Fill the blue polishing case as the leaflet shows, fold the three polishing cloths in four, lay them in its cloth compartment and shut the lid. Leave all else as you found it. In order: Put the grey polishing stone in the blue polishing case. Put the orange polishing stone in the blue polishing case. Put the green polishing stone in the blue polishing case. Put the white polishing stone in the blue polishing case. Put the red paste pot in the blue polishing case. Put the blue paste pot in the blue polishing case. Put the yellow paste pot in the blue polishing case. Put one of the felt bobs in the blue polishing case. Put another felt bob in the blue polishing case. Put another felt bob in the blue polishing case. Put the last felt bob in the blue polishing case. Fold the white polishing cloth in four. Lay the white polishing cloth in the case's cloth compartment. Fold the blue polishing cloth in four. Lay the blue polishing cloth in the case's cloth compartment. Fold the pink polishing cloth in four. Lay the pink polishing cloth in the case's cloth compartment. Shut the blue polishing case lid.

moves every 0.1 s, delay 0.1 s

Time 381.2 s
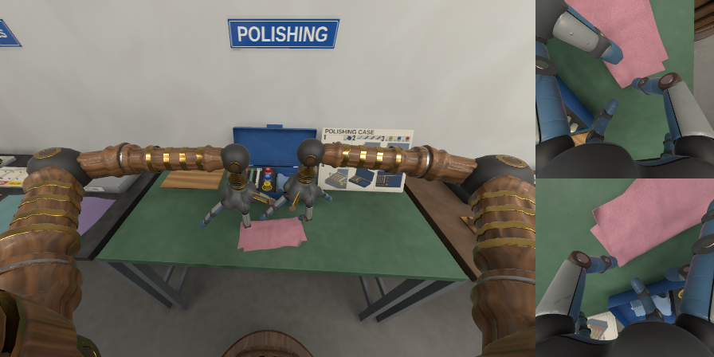C541 R530643359497600509467491594044t500468678i646500658m500532678r354500658e633568323 L477642352497600509534509406043t500532678i646500657m500469678r354500657e377567333

R496503471510500504500e513506490 L502503477510501503500e510494506
R497504473509500504500 L501504479509500503500e512494507
R497504476509500503500 L501504481509500503500e513496508
R496507478506500502500 L501507482506500503500
R496510481 L501510483
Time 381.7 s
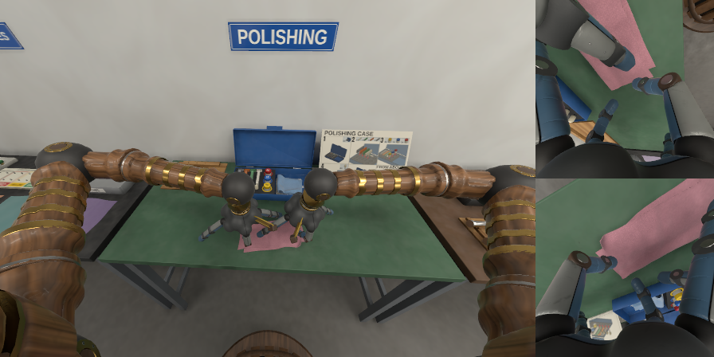C541 R528645345491596527468472590044t500468678i646500658m500532678r354500658e637572319 L478645342491596527532528409044t500532678i646500657m500469678r354500657e382566337

R497509486 L500510488
R497508490 L501509492500500500500
R498505494 L501505495
hold
hold
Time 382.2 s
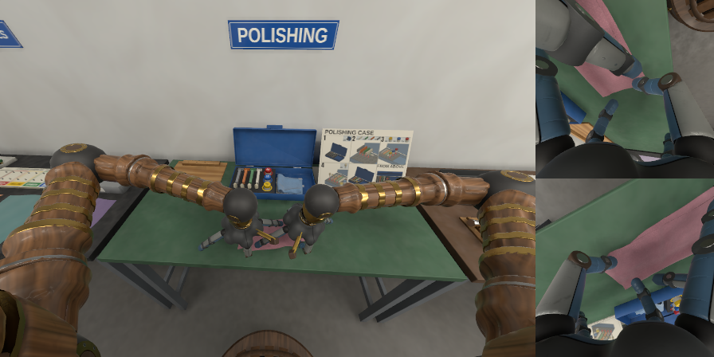C541 R526649340490596527468471590044t500468678i646500658m500532678r354500658e637575320 L478650337490596528532529410044t500532678i646500657m500469678r354500657e384568338

hold
R502503504 L500503499
R504507507 L501507498
R503508505 L501508498
R501508501 L500508499
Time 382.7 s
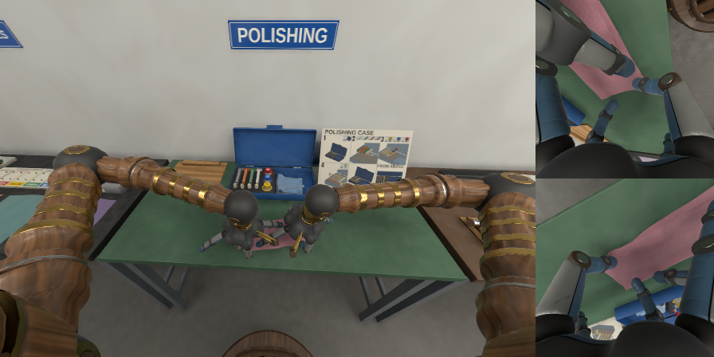C541 R528652342490596527468471590044t500468678i646500658m500532678r354500658e638577319 L479652337490596527532529410044t500532678i646500657m500469678r354500657e385570338

R500507499 L500507499
R500505499 L500505498
R500504499 L500504499
R500503499 L499503499e501498500
Re500498500 Le500497501
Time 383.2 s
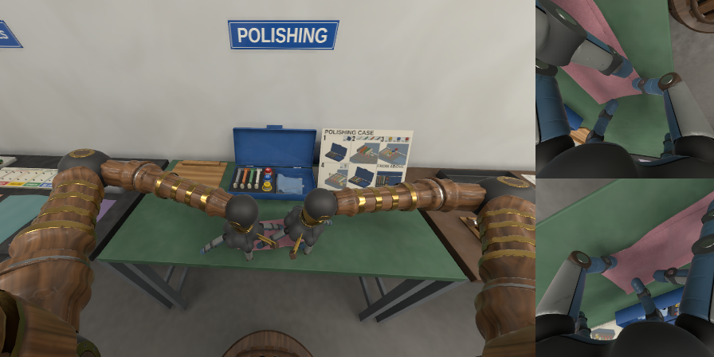C541 R528654342490596527468471590044t500469678i646500658m500532678r354500658e638578319 L479654337490596527532529410043t500531678i646500657m500469678r354500657e385571339

L500500499
R499500499 Lt500501501
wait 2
Rt500499501
hold
Lt500502501
Rt500499501
R500501499501500500500 L499500500501500500500
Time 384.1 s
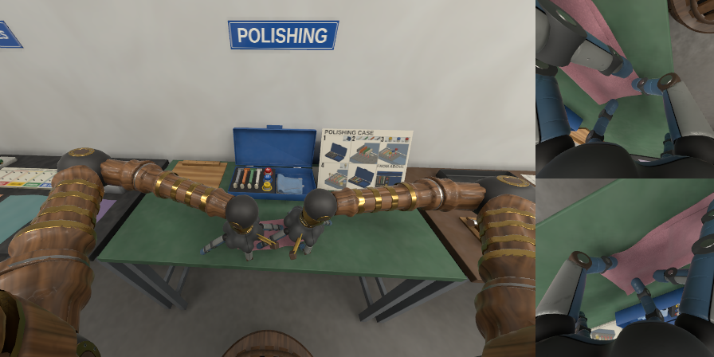C541 R528655342490596527468471590044t500469679i646500658m500532678r354500658e638578319 L479655337491596527532529410043t500531678i646500657m500469678r354500657e385572339

R499502499
L499501499501499500500t500503501
R500501500t500497501
R501501500
R503501501t500496502
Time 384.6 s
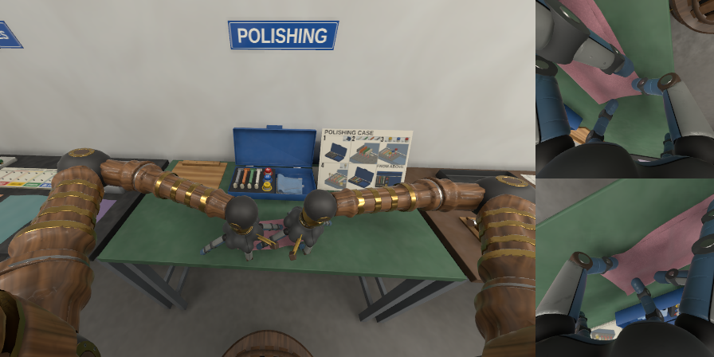C541 R528656342490596527468471590042t500470678i646500658m500532678r354500658e638578319 L479655337491596528532530410043t500531678i646500657m500469678r354500657e385572339

R505501501
R507501501t500495502 Lt500504502
R508501501
R508501501t500494502
R507501501
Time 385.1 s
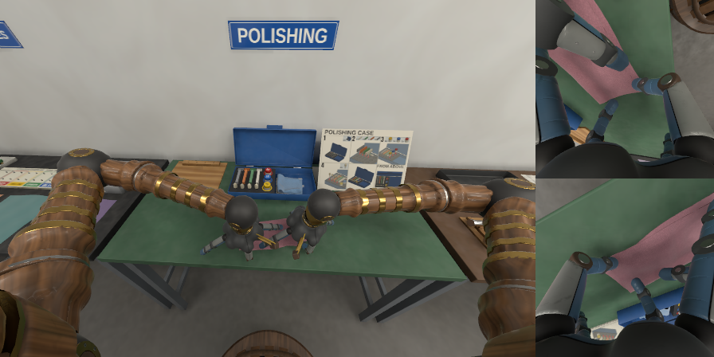C541 R531656343490596527468471590043t500470678i646500658m500532678r354500658e641578316 L479655337491596528533530410043t500531678i646500657m500469678r354500657e385572339

R507501501t500494502 Lt500504502
R507501501
R506501501
Rt500494503 Lt500505502
hold
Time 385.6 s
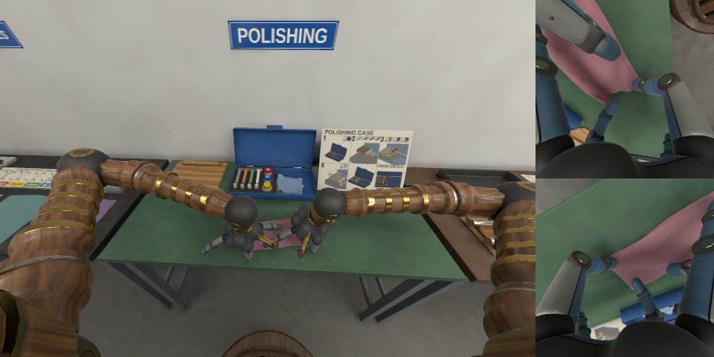C541 R534655344490596527468471590044t500469678i646500658m500532678r354500658e643578313 L478655337491596528533530410043t500531679i646500657m500469678r354500657e385572339

hold
hold
R501501500 L500500499500501501500
R502500500 L500499499
R502498499 L499498496t500505502
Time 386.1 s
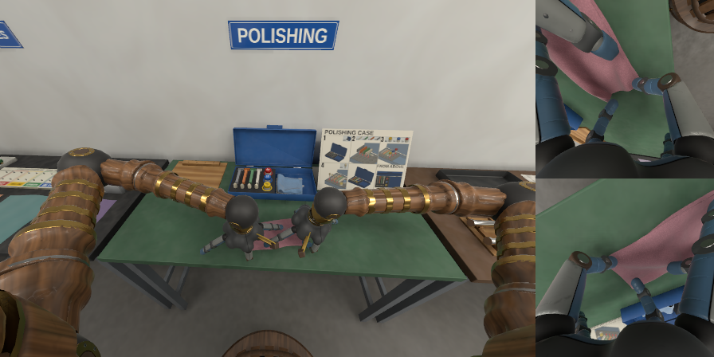C541 R534655344490596527468471590045t500468679i646500658m500532678r354500658e644577313 L479655337490596528532529410044t500532679i646500657m500469678r354500657e385571339

R501496499 L498497493
R502493499t500497501 L497496490
R503489498t500500499e502490498 L496494488t500501500
R503484498t500504498 L495490488t500497499
R503481499 L494486489t500496498
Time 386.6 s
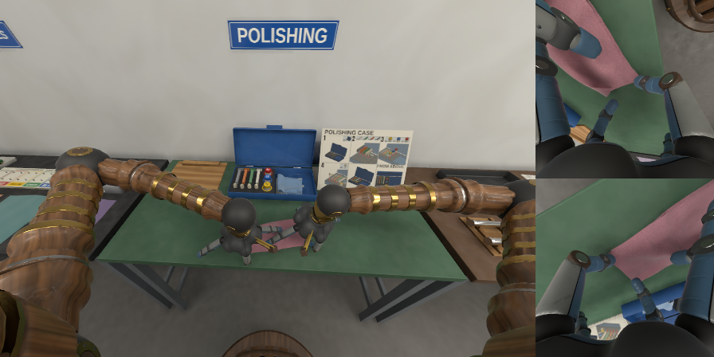C541 R536650344490596528468470590048t500465680i646500658m500532678r354500658e645574312 L477652332490595528532530410047t500535680i646500657m500469678r354500657e384570338

R504480499t500503499 L492483494499500501500
R505480499 L494488499t500498499
R503487499 L498496500
hold
hold
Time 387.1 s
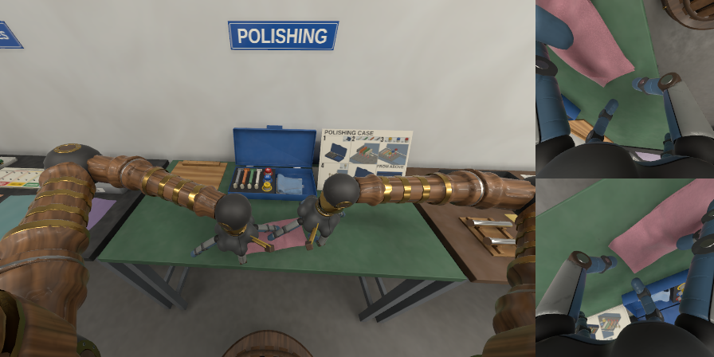C541 R538643344490596528468471590045t500468679i646500658m500532678r354500658e647569310 L475648331489596527531529410044t500532679i646500657m500469678r354500657e382568337

hold
R502497499499498499500t500497500m500503501 L502499506t500503500m500496500
R506494499497496498500t500491500m500509501 L505499512t500509500m500491500e500498501
R509492500495495498500t500488500m500512500e502487495 L505500515500500499500t500510500m500489500e501498501
R510492501494493497500e501491497 L505500515e500499500
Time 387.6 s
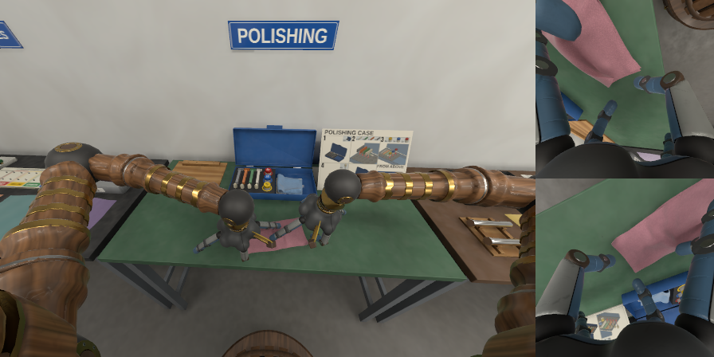C541 R540641343491597523463475589060t500459679i646500658m500539679r354500658e648565308 L476648336490596527531529410059t500540679i646500657m500461678r354500657e383567337

R511491501494492496500e502487497 L505500515
R511491500493492496500 L506502515
R511490501493493496500 L506505513
R510490501493493497500 L506508511501500499500
R509492501494492497500 L505511509
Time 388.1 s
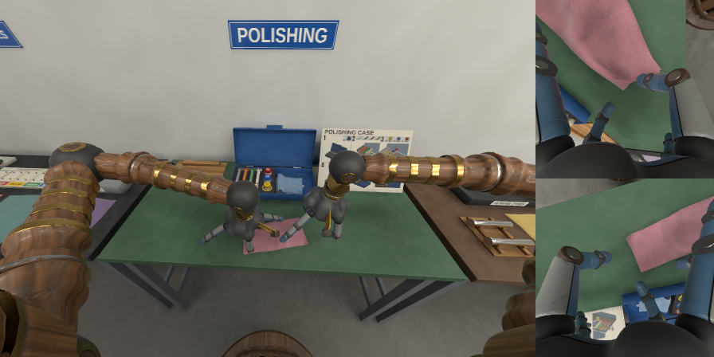C541 R546636344495599509448489585070t500455679i646500658m500544679r354500658e649559307 L480650344490596527532529410066t500542679i646500657m500457678r354500657e385568338

R507493502494492496500 L504511507
R504494502494492496500 L502507506
R503496502496492497500 L499502506e501497500
R502497501498491498500 L496500508e496495498
R501497500499490499500e498498503 L495499509e494499497
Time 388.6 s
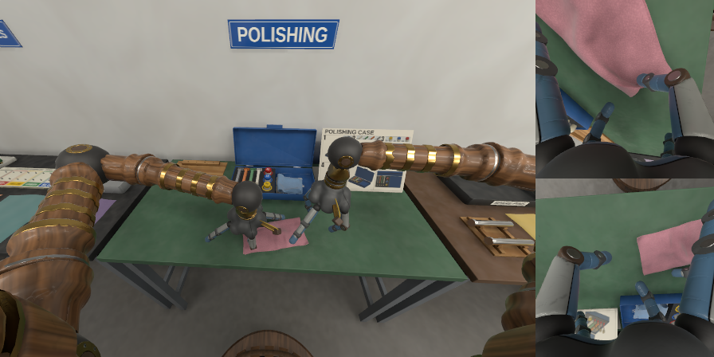C541 R549632345500600500433500574070t500455679i646500658m500544679r354500658e647556308 L480653349490596527532529410066t500542679i646500657m500457678r354500657e385569338

R500498500500490500500 L494499511
R500499500500489500500 L493499512
R500499500500489500500 L493499512
R499498501501490500500 L493498513
R499498501501490500500 L493498513
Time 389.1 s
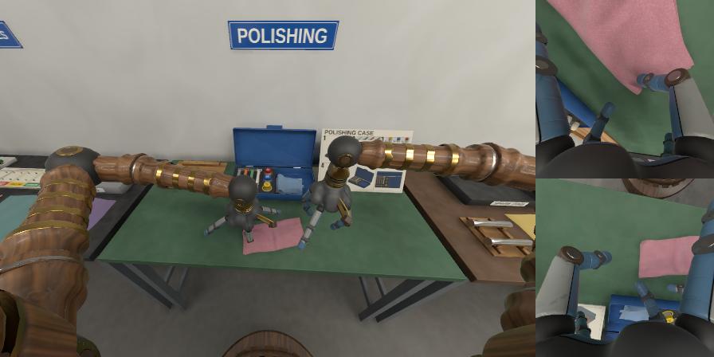C541 R550633346500600500420500560070t500455679i646500658m500544679r354500658e647557309 L477653356491596527532529410066t500542679i646500657m500457678r354500657e381569336

R499499500500490500500 L493498513
R499499500500490499500 L493498514
R498499501500489499500e498497503 L492497514e495495498
R498499501500489500500 L492496514
R498499501500490500500 L492496514
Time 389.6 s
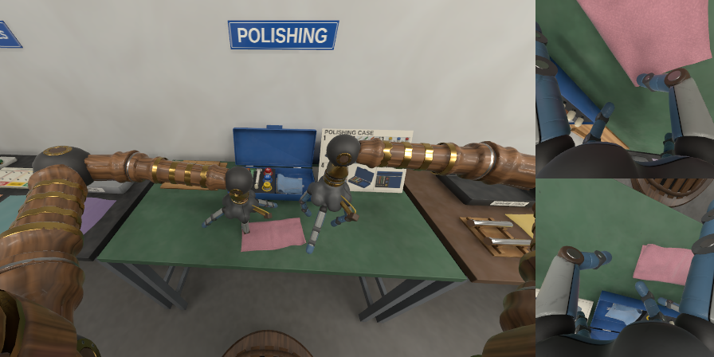C541 R549632346500600500409500542070t500455679i646500658m500544679r354500658e646557309 L473652364491596527532529410066t500542679i646500657m500457678r354500657e378567334

R498499501500490500500 L493495513
R498499500500489500500 L493493512
R498499500500489500500 L492488510
R498500501501490500500 L490483506
R498500501501490500500 L485477501e488484490
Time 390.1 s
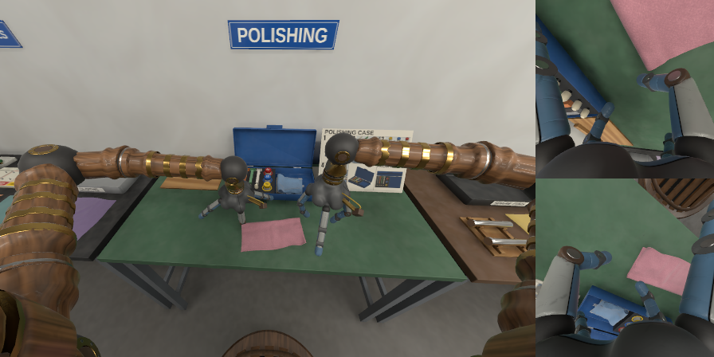C541 R548632347500600500403500523070t500455679i646500658m500544679r354500658e645558310 L469647370491596527532529410066t500542679i646500657m500457678r354500657e374564331

R498499500500489500500 L481475496e484482486
R498499500500489500500 L483481492497501499500
R498499501500490500500 L485489491494502499500
R498499502500490500500 L483491489491503498500
R498500501500490500500 L480490486488505497500
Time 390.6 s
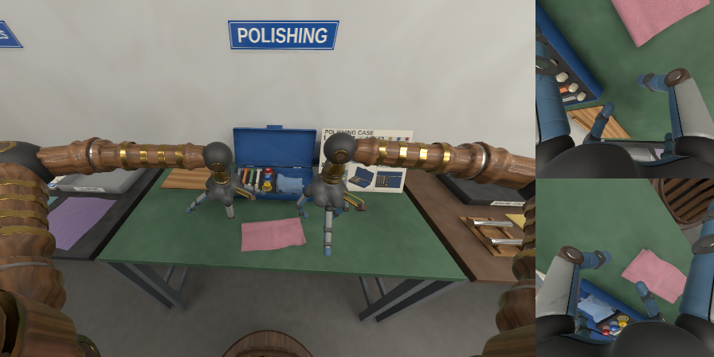C541 R547632349500600500400500502070t500455679i646500658m500544679r354500658e645559312 L459638366493598520529521407066t500542679i646500657m500457678r354500657e364559322

R498499501500491499500e497499504 L478488484487505496500
R499499500501492499500 L478488484487505496500
R499499500501493500500 L483491488490504498500
R499500500500495500500 L490494492494502499500
L496497496497501499500
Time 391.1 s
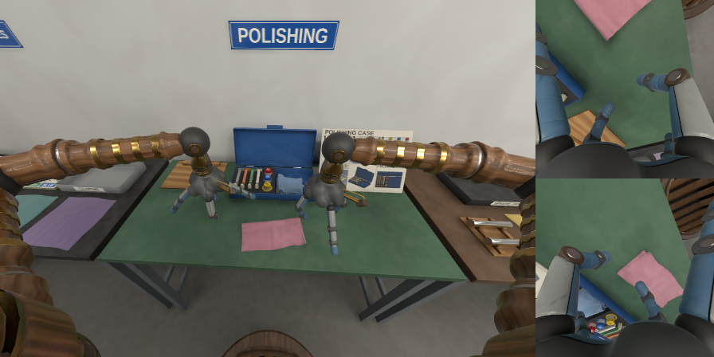C541 R547632349500600500401500488070t500455679i646500658m500544679r354500658e644559313 L450633359500600501522501402066t500542679i646500657m500457678r354500657e356560313

Le500498500
hold
hold
hold
hold
R494501499
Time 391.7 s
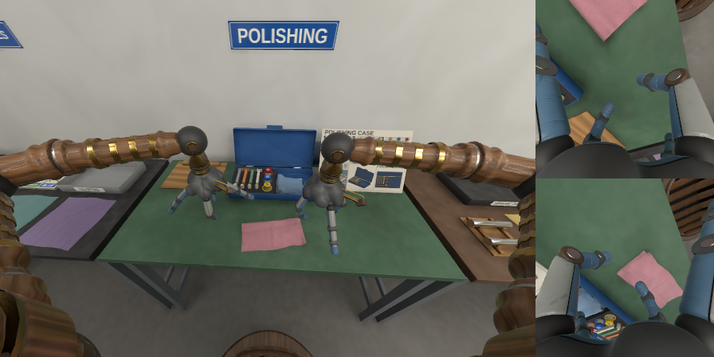C541 R546633349500600500401500487070t500455679i646500658m500544679r354500658e644560313 L449633359501600500522500402066t500542679i646500657m500457678r354500657e355559313

R486503499
R478505499e484503517
R473506499e480503520
R471507499e478504521
R471507499e476505521
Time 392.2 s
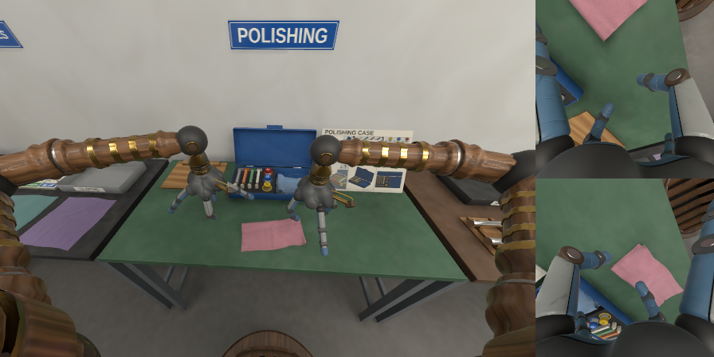C541 R536635349500600500401500487070t500455679i646500658m500544679r354500658e634561322 L450632359501600500522500402066t500542679i646500657m500457678r354500657e355559313

R472507499e478506519
R472507499500499501500e476506518
R472507499
R472507499
R472508499
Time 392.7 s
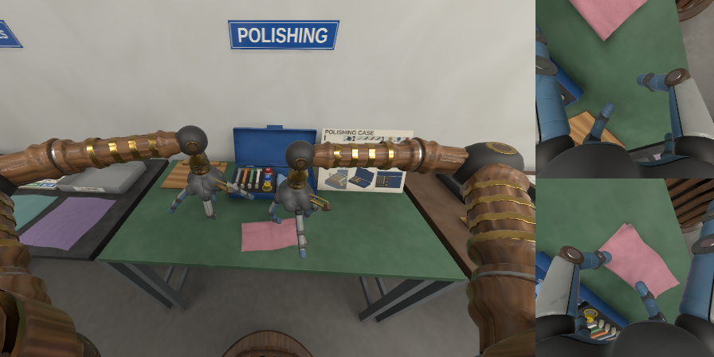C541 R518640349500600500401500487070t500455679i646500658m500544679r354500658e621563332 L450632359501600500522500402066t500542679i646500657m500457678r354500657e355559313

R474510499
R477515499e478508512
R481519499
R487521500
R492521499
